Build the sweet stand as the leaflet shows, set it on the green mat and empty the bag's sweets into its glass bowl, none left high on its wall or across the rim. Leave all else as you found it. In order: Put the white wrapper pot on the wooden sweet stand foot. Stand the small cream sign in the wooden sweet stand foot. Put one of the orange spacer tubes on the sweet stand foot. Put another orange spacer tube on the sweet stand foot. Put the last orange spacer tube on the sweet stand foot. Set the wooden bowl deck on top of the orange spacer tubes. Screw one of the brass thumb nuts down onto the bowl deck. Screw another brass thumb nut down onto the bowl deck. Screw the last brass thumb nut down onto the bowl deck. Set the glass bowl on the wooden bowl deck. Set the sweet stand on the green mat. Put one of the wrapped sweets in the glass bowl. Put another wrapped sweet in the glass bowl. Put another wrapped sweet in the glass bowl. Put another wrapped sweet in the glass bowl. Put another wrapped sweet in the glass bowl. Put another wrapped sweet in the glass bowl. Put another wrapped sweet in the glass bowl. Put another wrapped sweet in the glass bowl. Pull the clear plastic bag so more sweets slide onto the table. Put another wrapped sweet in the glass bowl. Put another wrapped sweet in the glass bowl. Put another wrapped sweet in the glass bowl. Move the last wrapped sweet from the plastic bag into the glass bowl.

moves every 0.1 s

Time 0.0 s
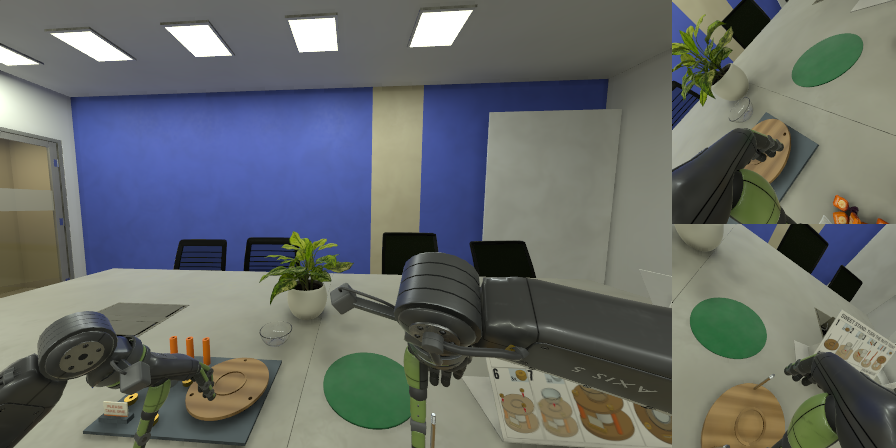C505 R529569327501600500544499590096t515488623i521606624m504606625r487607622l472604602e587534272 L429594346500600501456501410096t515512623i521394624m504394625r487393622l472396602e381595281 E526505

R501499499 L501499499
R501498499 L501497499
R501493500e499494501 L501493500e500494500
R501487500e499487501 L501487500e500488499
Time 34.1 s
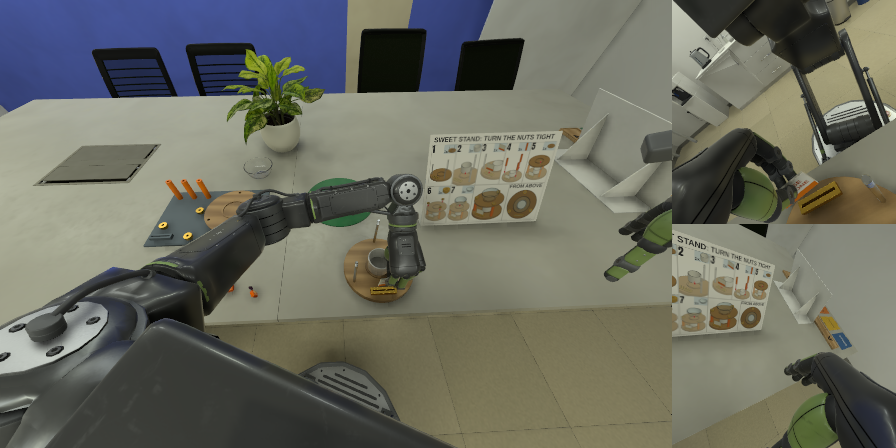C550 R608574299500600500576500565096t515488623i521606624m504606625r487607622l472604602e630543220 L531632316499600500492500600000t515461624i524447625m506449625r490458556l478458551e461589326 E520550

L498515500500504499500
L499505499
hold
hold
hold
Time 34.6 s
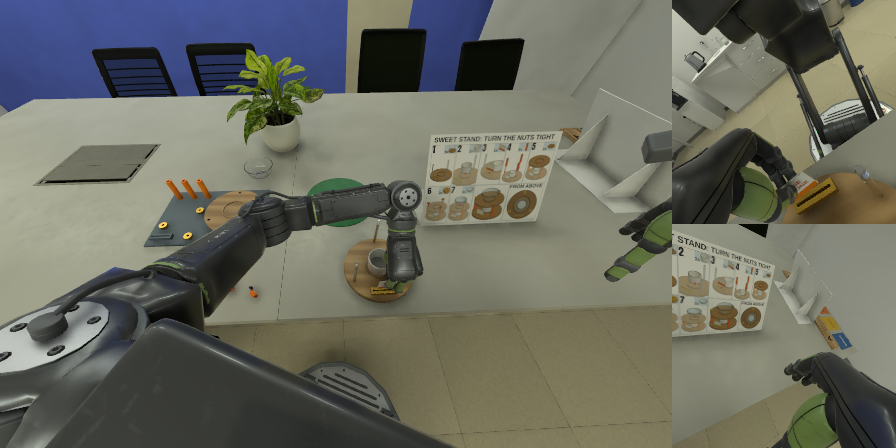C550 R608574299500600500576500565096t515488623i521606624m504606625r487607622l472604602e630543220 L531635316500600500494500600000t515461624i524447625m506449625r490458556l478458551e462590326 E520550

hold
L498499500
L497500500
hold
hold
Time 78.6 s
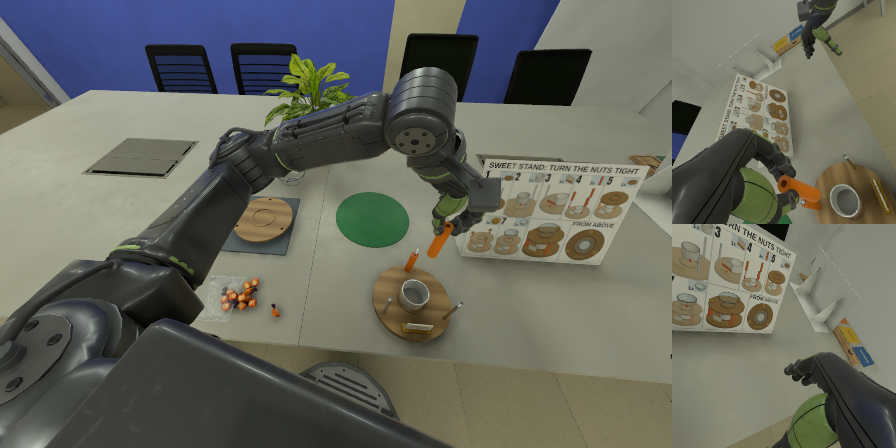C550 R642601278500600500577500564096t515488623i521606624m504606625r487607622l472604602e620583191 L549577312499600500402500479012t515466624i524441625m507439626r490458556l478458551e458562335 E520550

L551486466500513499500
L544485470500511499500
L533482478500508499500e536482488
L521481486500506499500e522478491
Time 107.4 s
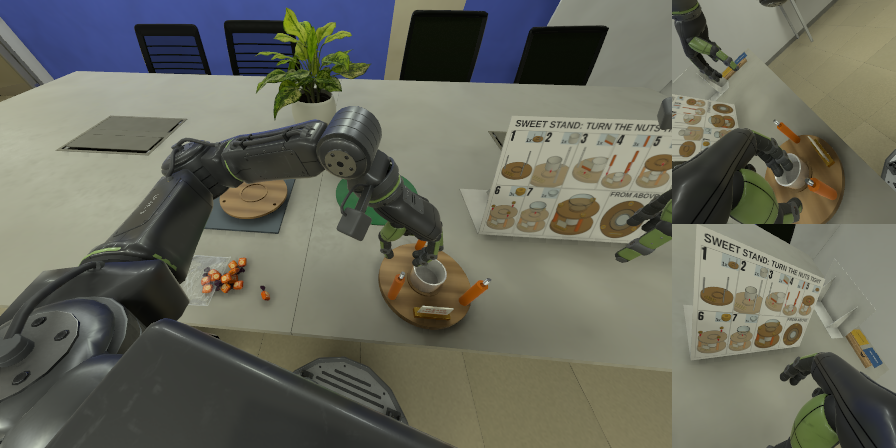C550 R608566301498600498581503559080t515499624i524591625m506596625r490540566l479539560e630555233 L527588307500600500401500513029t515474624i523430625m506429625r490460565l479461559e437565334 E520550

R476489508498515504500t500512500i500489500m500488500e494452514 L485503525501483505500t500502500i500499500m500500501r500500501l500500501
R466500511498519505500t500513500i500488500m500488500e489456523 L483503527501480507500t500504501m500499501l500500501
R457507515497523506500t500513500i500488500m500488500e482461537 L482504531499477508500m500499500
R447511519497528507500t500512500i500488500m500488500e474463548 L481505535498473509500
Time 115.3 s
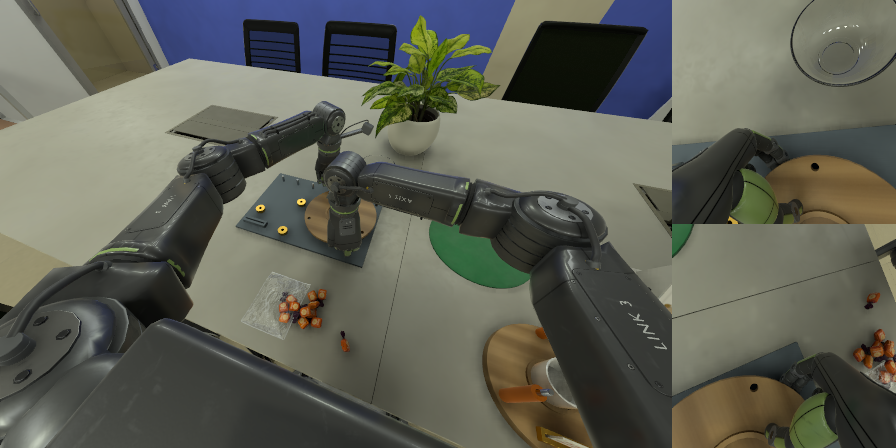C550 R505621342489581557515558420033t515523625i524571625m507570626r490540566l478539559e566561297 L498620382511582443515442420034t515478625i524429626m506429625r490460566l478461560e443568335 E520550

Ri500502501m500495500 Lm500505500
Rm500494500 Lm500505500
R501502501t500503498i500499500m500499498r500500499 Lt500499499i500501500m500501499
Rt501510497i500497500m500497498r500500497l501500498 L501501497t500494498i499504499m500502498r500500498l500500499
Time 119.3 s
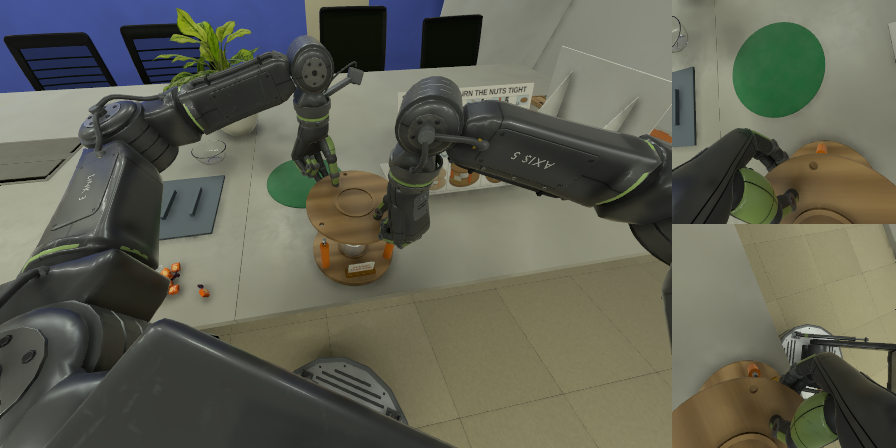C550 R522586322461580545553559439019t514532623i524569625m506564624r490543556l478542551e592543287 L495585352539580455554441440016t515466623i523433625m506437624r490457556l478458551e422548330 E520550

hold
hold
Rt505510498m500493497
hold
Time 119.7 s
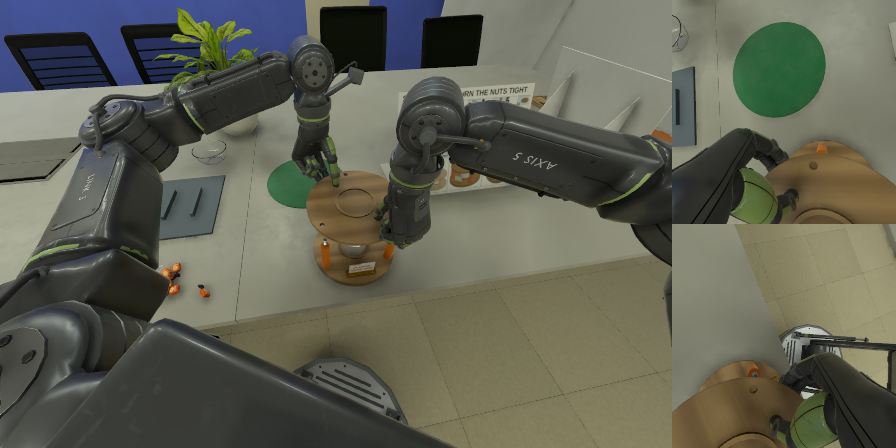C550 R522586322461580545553560439019t515532623i524569625m506564624r490543556l478542551e592543287 L495585352539581455554441440016t516466623i523433625m506437624r490457556l478458551e421548330 E520550

Lt499493498
Ri498490497
hold
R501499498499501499500 L503498498
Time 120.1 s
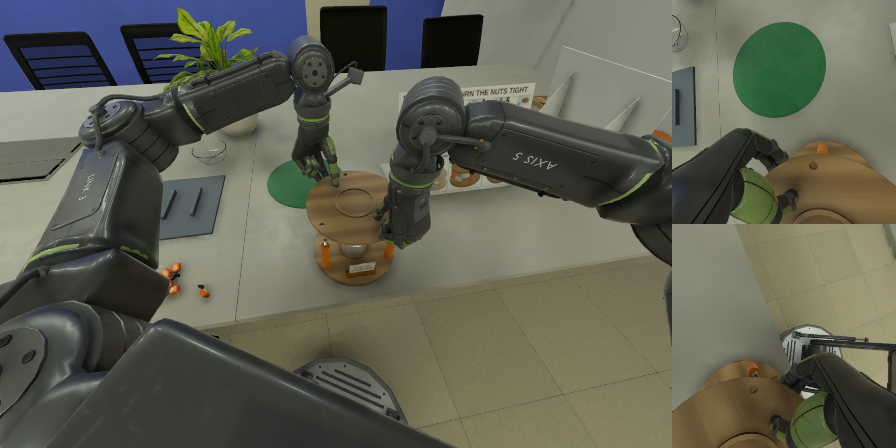C550 R522586322461580545553560440019t515532623i523568625m506564624r490543556l478542551e592543287 L495585352539581455554441440016t515466623i523433625m506437624r490457556l478458551e422548330 E520550

R503499497 L505498496501502501500
R504499496499501499500 L506498496
hold
L502498498
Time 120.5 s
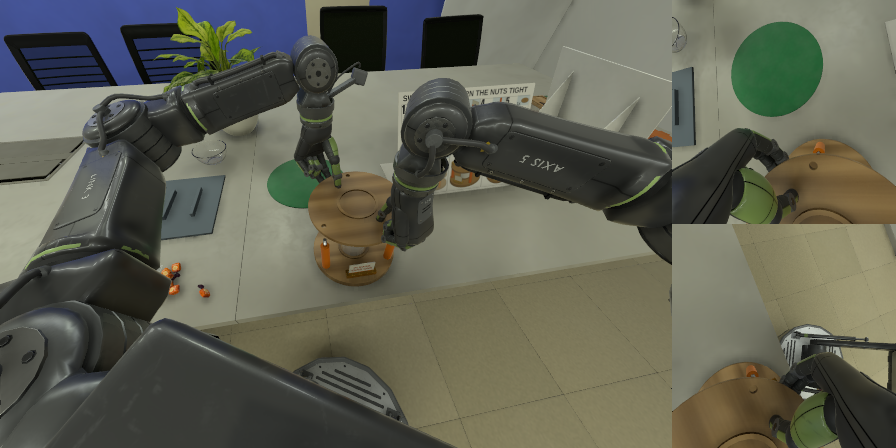C550 R523586321461580546552560439019t515532624i523568624m506564624r490543556l478542551e593543286 L496585352538581455553441439016t515466623i523433625m506437624r490457556l478458551e423548331 E520550

hold
hold
R500503499498502499500 L503503499500502501500
R500506498496503500500 L504507499498503501500
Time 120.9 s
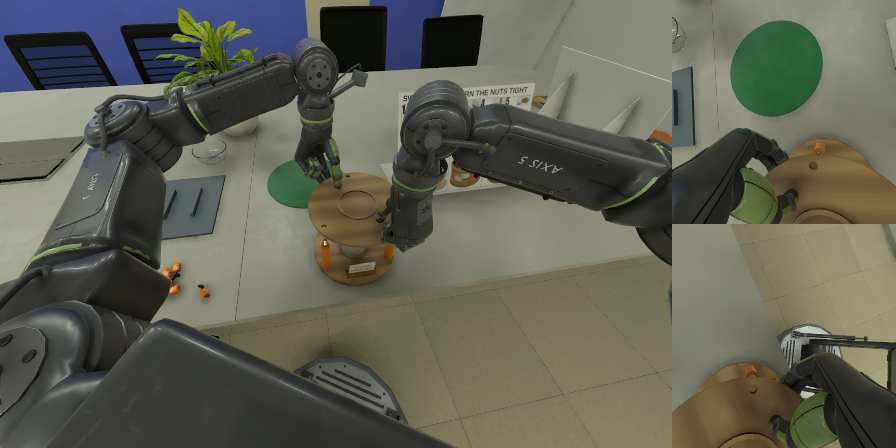C550 R523587321462580546551560438019t514532623i523568624m506564624r490543556l478542551e593544286 L497586352538580454553440439016t515466623i523433625m506437624r490457556l478458551e423548331 E520550

R500507498496503500500 L504509499498503501500
R501506499497502500500m499492496 L504507499499503501500
R501504499 L503503499
hold
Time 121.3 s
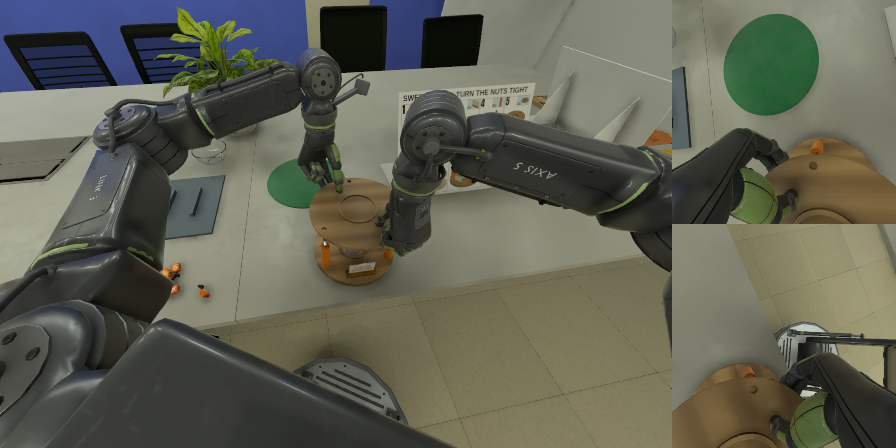C550 R523589320461581544549559436019t514532624i523568624m506563624r490543556l478542551e593546286 L497589352536579451552439440016t515466623i523433625m506437624r490457556l478458551e424550331 E520550

L501498498501501501500
hold
R500500500 L502499499
R500505500 L502504499
R500510499 L501509498
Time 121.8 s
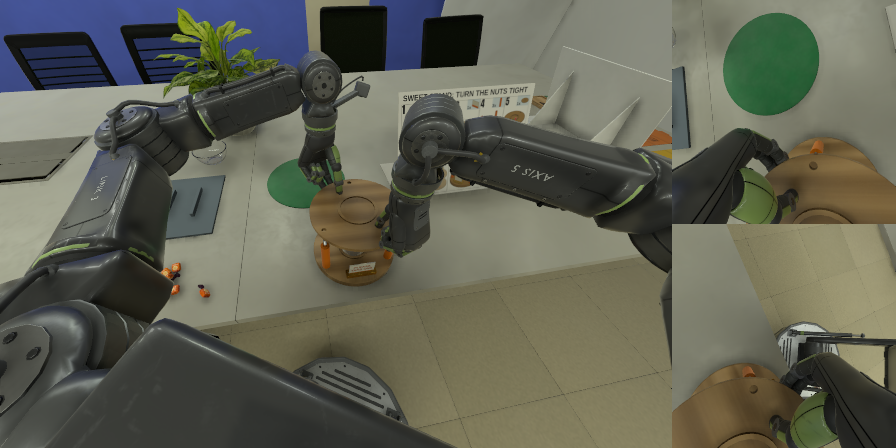C550 R523590320461581544549559436019t514532624i523568624m506563624r490543556l478542551e593546286 L497590352536579451552439440016t515466623i523433625m506437624r490457556l478458551e424551331 E520550

R501512499 L501511498
R501510500 L501509499t498494499m500507497
R501506500 L502505499
hold
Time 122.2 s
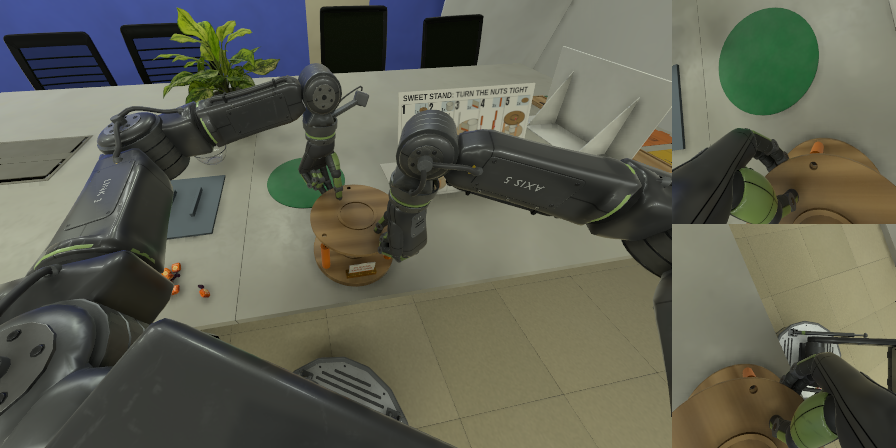C550 R523594320461581544549559436019t514532624i523568624m506563624r490543556l478542551e594549286 L497594352536579451552439440016t515466623i523433625m506437625r490457556l478458551e424553331 E520550

hold
Lt498495498i499507498
Lt498496499m500506497
R500501500 L501500498t498497499i500506499m500505497
R500504499 L501502498t499495499i500508499m500506497
R500505499 L502504499t499494498i499509498m500507496
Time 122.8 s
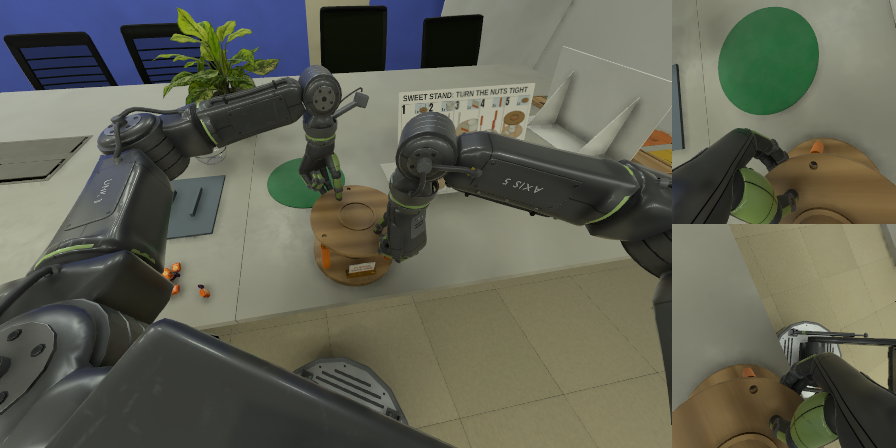C550 R523595320461581544549559436019t514532624i523568624m506563624r490543556l478542551e594549286 L497595352536579451552439440017t515466623i524432625m506437624r490457556l478458551e424553331 E520550

R501505499499501499500 L502504499i499510497
R501505500 L501504499
R501505500499499499500 L501504498502500501500i499508498m499506497
R501505500498500498500 L501504498
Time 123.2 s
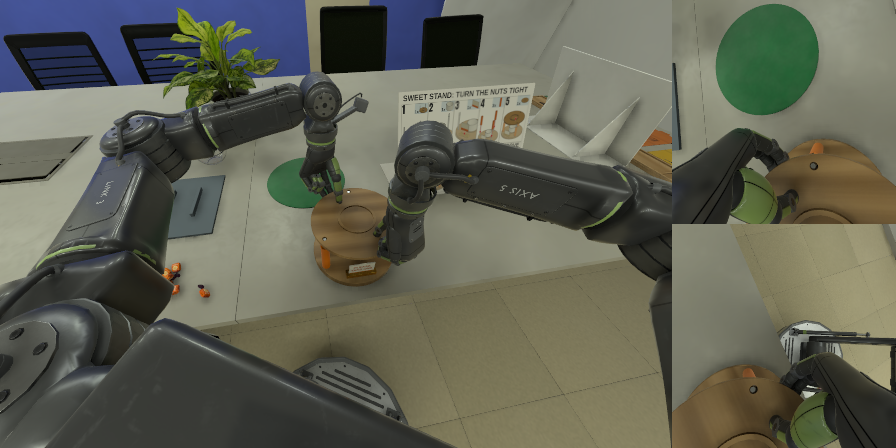C550 R523597320461581545549559436019t514532624i523568624m506563624r490543556l478542551e594550286 L497597352536580451552440440016t515467623i524434624m507437624r490457556l478458551e424554331 E520550

R500505499 L502503499501502500500t499492498m499507497
R500505499 L501504499
R501505500499500499500 L501504498501500501500
R501505500 L501504499501500501500
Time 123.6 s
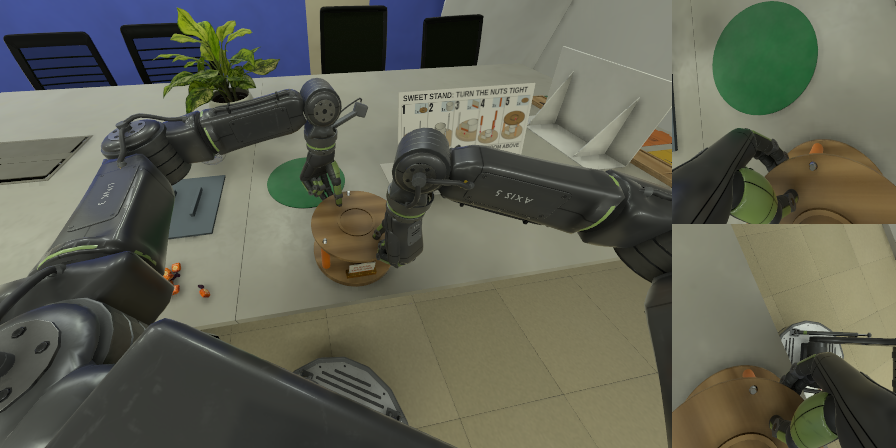C550 R523600320462581545550559436019t514532624i523568624m506563624r490543556l478542551e594552286 L497599352536580451552440440016t515466623i523433625m506437624r490457556l478458551e423555331 E520550

R500505499498501499500 L502504499501502501500
R500505499 L501504499
R501505499499500499500 L501503499501501500500i499509498
R500499499500500500500 L500499499500500500500
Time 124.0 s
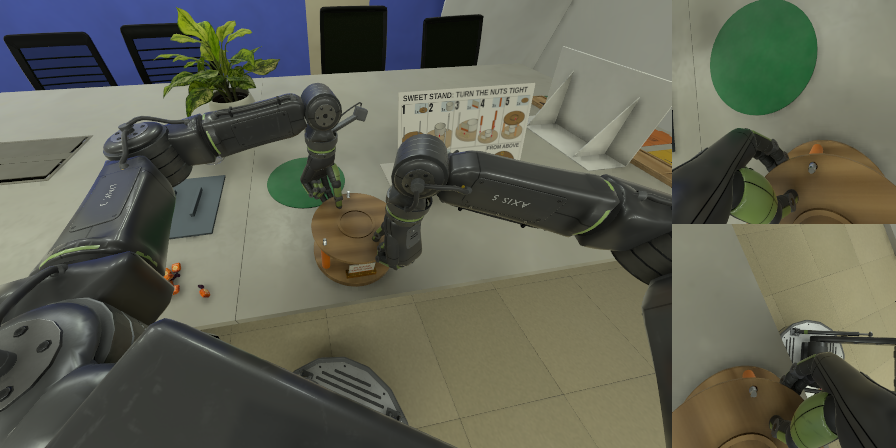C550 R523601320461580545549559436019t514531624i523567624m506563624r490543556l478542551e594553286 L497601352536579451552439439016t515466623i523433625m506437624r490457556l478458551e423556331 E520550

R500498499499501499500 L501499499
L502499499501501501500
hold
hold
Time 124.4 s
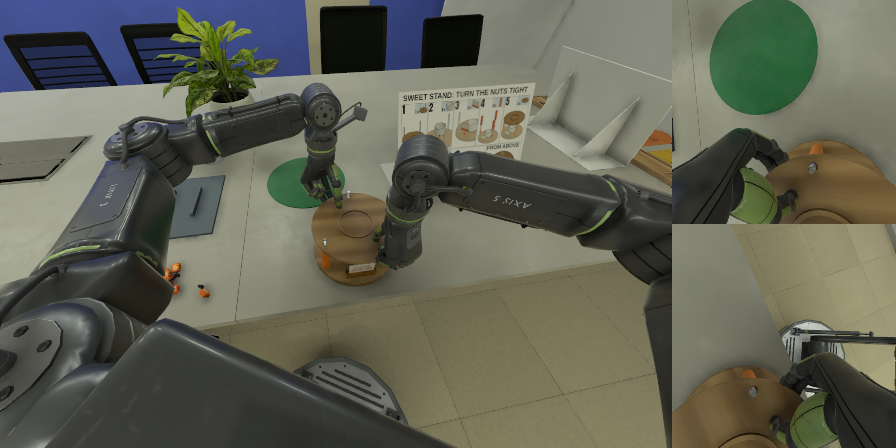C550 R523601320462580545549559436018t514531624i523567624m506563624r490543556l478542551e594553286 L497601352536579450552439440016t515467623i523434625m506437624r490457556l478458551e423556331 E520550

hold
Lt500493498
R500499500498500499500t502505499i500496500m500497499 L501499499502501501500t500496499i500504499m500503498
Rt500499500i500501500m500501500 Lt500501500i500499500m500499500
Rt500497500i500502500m500502500 Lt500502500i500498500m500498500
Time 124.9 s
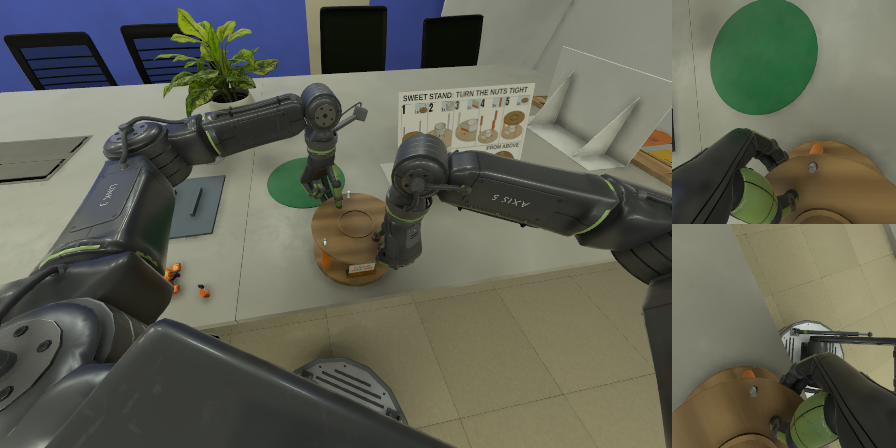C550 R523601320462581545549559436021t514531624i523569625m506564625r490543556l478542551e594553286 L497601352535580451552440439018t515467623i524432625m506436625r490457556l478458551e423556331 E520550

R500499499499501499500t500495500i500503499m500504499 L502499499t500505500i500496500m500496500
Rt500491500i500505500m500506500r500498502l500499502 Lt500513501i500491500m500490500r500502502l500501502
Rt501490501i500507501m500507501r500499504l500499503 Lt500515501i500489500m500489500r500503504l501502503
Rt501493501i500505501r501497505l501498506 Li500494501m500492501r500502507l501502506
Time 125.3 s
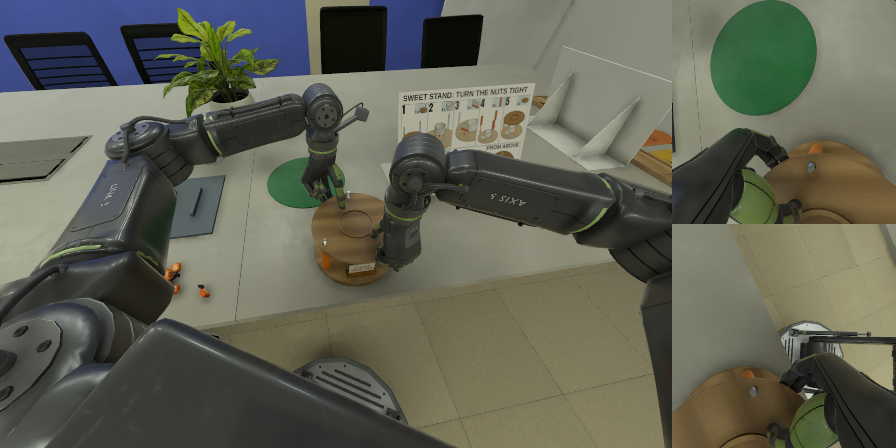C550 R523601320463582544549558435036t515522624i523575625m506571625r490541558l478541553e593552286 L498601352535580451552440439041t515480624i524422625m506426625r490459559l478460553e424556331 E520550

Rt501498501i500499501r500499506l500499504 Lt500505500i500501500m500497500l500501503
Ri500496500l500500502 Lr500500504
Rt500501500r500500504l500500502 Lt500499500i500503500l500500502
R505498494 L496498504r500500502
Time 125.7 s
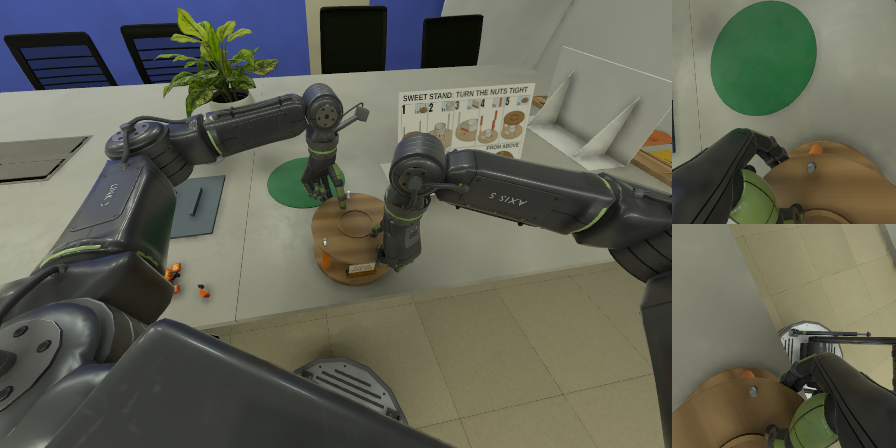C550 R523601320463582544549558435036t515521625i523572625m506573625r490540564l478540557e593552286 L497601352535580451552440439043t515482624i524425625m506424625r490460564l478460557e424556331 E520550

R511498487r500500502 L491498511r500500502
R513493484l501500502 L489493514r500500502l500500502
R510486486r500500501 L490486512m500500501
R507479490 L493480508l501500501
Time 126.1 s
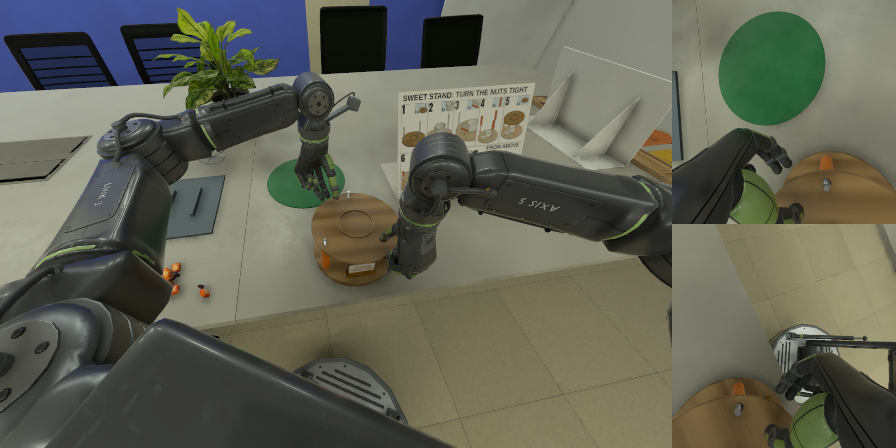C550 R527597315463582544549558435036t515521625i523572625m506573625r490540566l479540559e598551283 L493597358535580451552440439042t515482624i524425625m506424625r490460566l478460559e422555331 E520550

R505477494l500499501 L496478504
R503473496499505499500 L493478504501501500500l501501501
R502469497498513498500 L484481507502501501500
R505464498496523497500e494466498 L469487511503502502500
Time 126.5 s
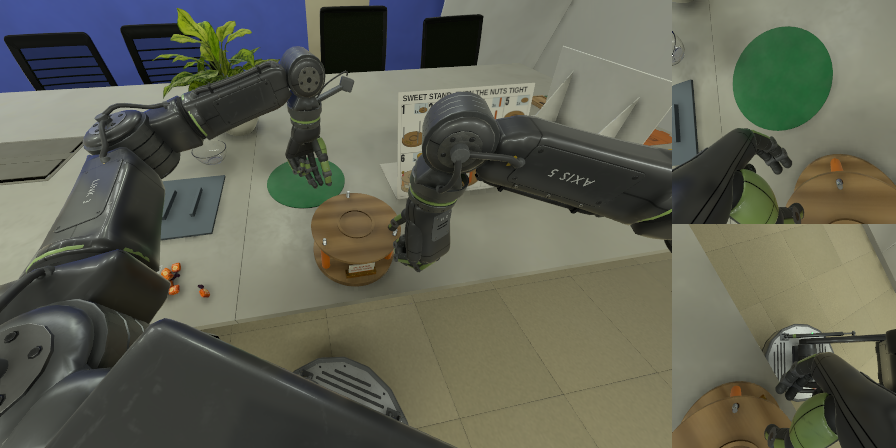C550 R529585313470583547541555428036t515521625i523572625m506573625r490540566l478539560e598544283 L487589360534581452551442437042t515482624i524425625m506424626r490460566l479461560e420551330 E520550

R512459497494532496500e496458493 L455493515504503503500
R519460496493536497500e501461487 L445498515506504504500
R525465495493537498500e505465482 L440501514507505504500
R529471494493538499500e510475481 L439503512507505505500
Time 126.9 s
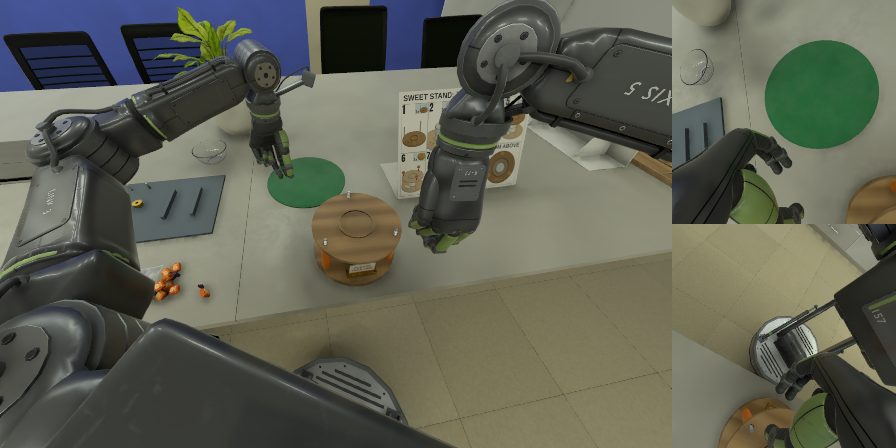C550 R539570312499589546499546411036t515521625i523572625m506573625r490540566l478539560e599527277 L463589367526586457550450429042t515482624i524425625m506424626r490460566l479461560e408551324 E520550

R531475494493538499500e513486482 L439503510508505505500
R533480495492538501500e515492482 L437505507508505505500
R533484495493537502500 L437506504508505505500
R534485495494538503500 L437506501509506504500
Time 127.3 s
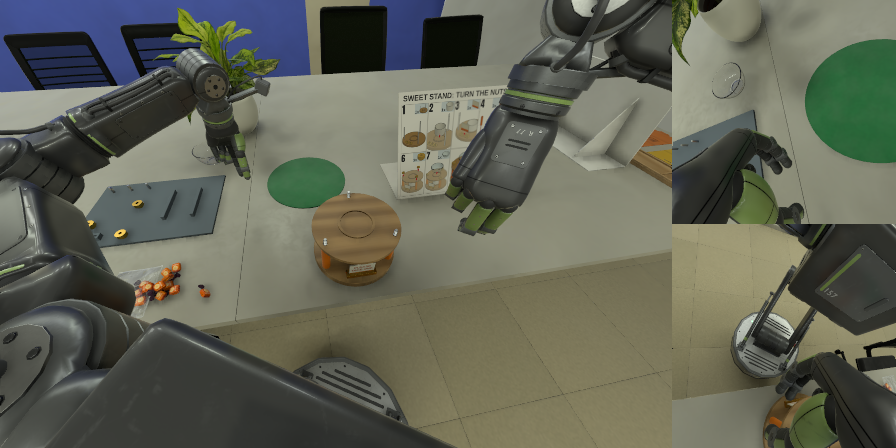C550 R553562309520593530449536422036t515521625i523572625m506573625r490540566l478539560e605523269 L435593370517593466547462421042t515482624i524425625m506424626r490460566l479461560e392552311 E520550

R535487494494538503500 L438507497509506504500
R536488494495538504500 L437508493509506505500
R536489494496538505500 L437508491509506504500
R537490494497538506500 L438509488509505504500
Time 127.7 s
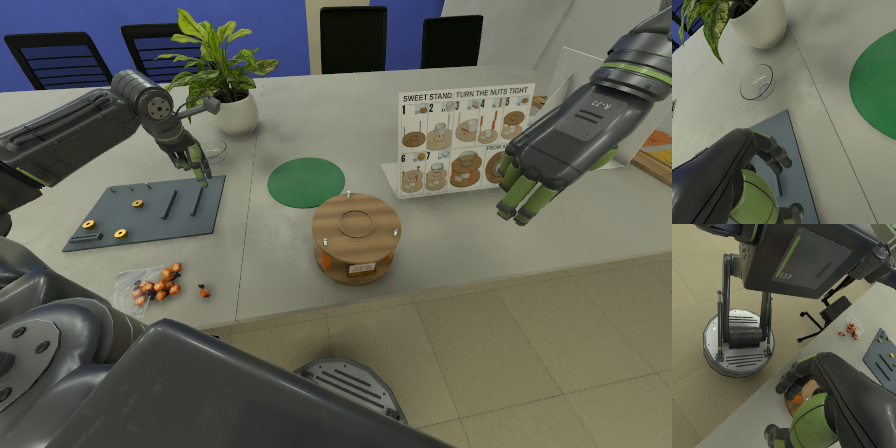C550 R569557307524596510412526461036t515521625i523572625m506573625r490540566l478539560e615524257 L408597368509597477542476412042t515482624i524425625m506424626r490460566l479461560e379554293 E520550

R538490494497537506500 L439509484509505504500
R538491494498537506500 L440509481509505503500e482501448
R539491493500538507500e517506462 L439510479509505503500e486502448
R541490492501538507500 L441511476508505503500e490502450
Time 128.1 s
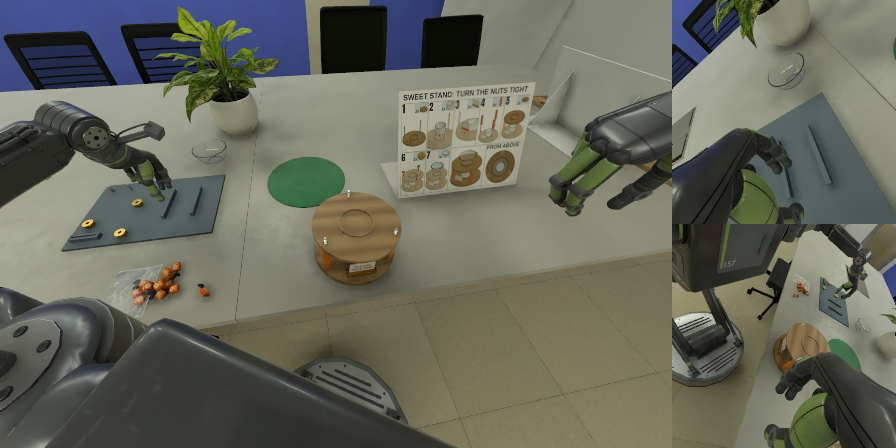C550 R585553304515599497402516514036t515521625i523572625m506573625r490540566l478539560e623527242 L381602361503599489536489407042t515482624i524425625m506424626r490460566l479461560e371554272 E520550

R543489492502537506500 L442512474508505502500e493501451
R544489492503537505500 L447514473507504502500
R544486492504536505500 L453512475507504502500
R537483493504531504500 L463511480505503501500
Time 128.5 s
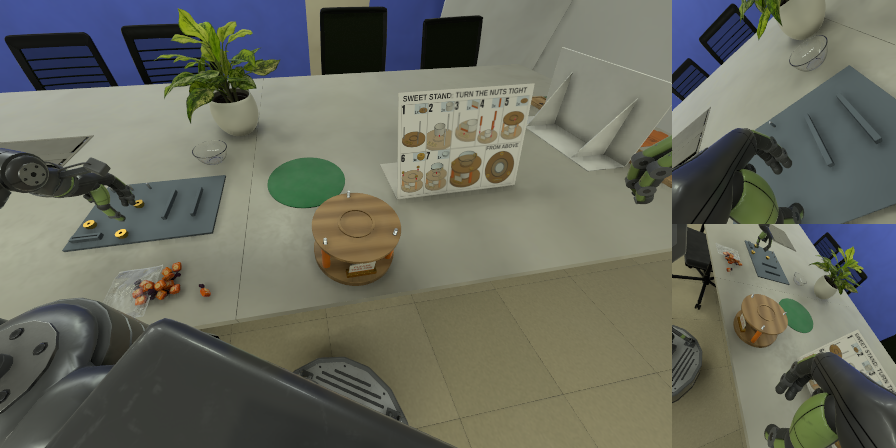C550 R603548301504600496423506564036t515521625i523572625m506573625r490540566l478539560e628531226 L359608350500600499530499404042t515482624i524425625m506424626r490460566l479461560e370554254 E520550

R526480495504524503500 L474511485503502501500
R514483498502515501500 L485509491502501501500
R505492501501506500500
R501499501500501500500
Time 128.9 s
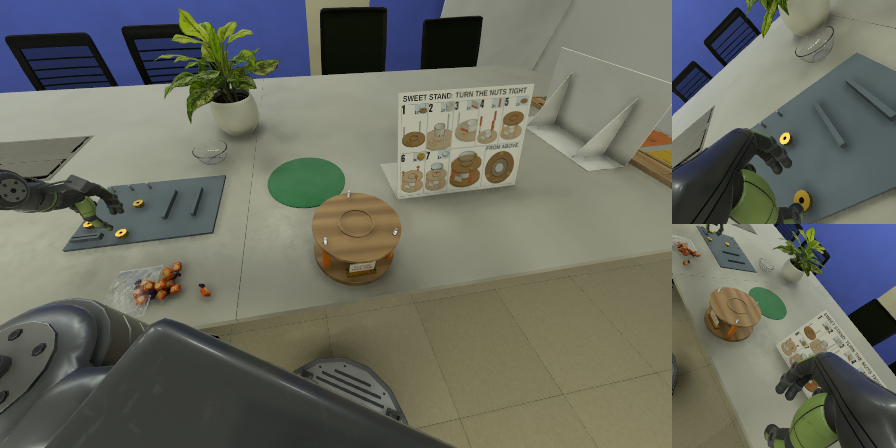C550 R608542300501600498436502577036t515521625i523572625m506573625r490540566l478539560e629532221 L354611347499600502528502404042t515482624i524425625m506424626r490460566l479461560e370555249 E520550

L501499501
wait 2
R501500501
L501499502
hold
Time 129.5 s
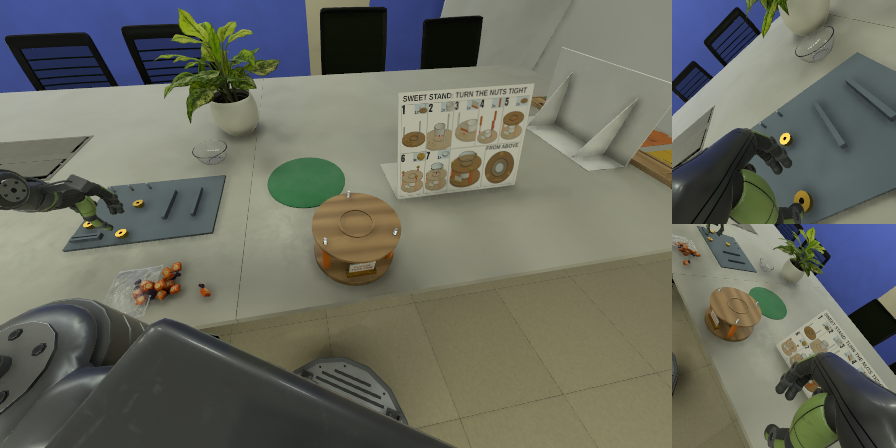C550 R608543300501600498436502577036t515521625i523572625m506573625r490540566l478539560e628532221 L354611347499600502528502404042t515482624i524425625m506424626r490460566l479461560e370555249 E520550

R501500501
hold
hold
L500507496499500500500m500501500
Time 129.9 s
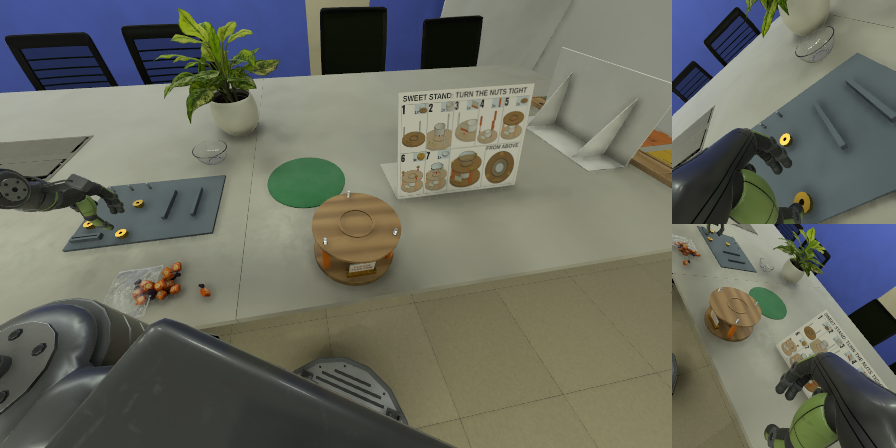C550 R608543300501600498436502577036t515521625i523572625m506573625r490540566l478539560e628532221 L354611347499600502528502404042t515482624i524425625m506424626r490460566l479461560e370555249 E520550

L498515493498499499500t501495500i500503500m500503499r500500499l500500499e501504496
L498519493t500498501i500502500m500502500r501500500
L498518495t500495499i500503499m500503499r500500499
L499516497t500501500i500499500m501500500r500500501
